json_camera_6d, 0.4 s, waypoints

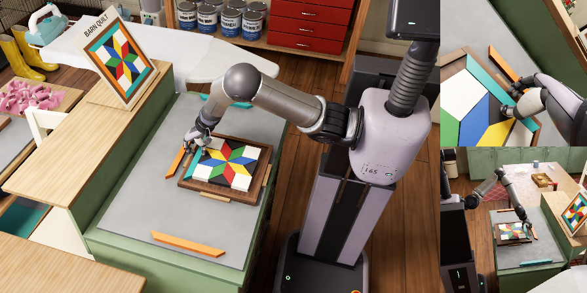R -79 21 1300, 20 74 64, -93 -7 37, 28, tips 12 19 104, 20 60 105, 5 60 105, -8 34 53. Base. Camera 1846, 0 -70 -71
{"arm": {"position": [-0.079, 0.021, 1.300], "rotation": [-0.319, 0.664, -0.676, -0.926, -0.067, 0.372], "gripper": 0.028, "thumb": [0.012, 0.019, 0.104], "index": [0.020, 0.060, 0.105], "middle": [0.005, 0.060, 0.105], "ring": [-0.008, 0.034, 0.053]}, "base": [0.000, 0.000, 0.000]}

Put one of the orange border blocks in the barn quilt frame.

{"arm": {"position": [-0.079, 0.017, 1.296], "rotation": [-0.319, 0.664, -0.676, -0.926, -0.066, 0.372], "gripper": 0.031, "thumb": [0.013, 0.017, 0.104], "index": [0.020, 0.062, 0.105], "middle": [0.006, 0.062, 0.105], "ring": [-0.008, 0.034, 0.055]}, "base": [0.000, 0.000, 0.000]}
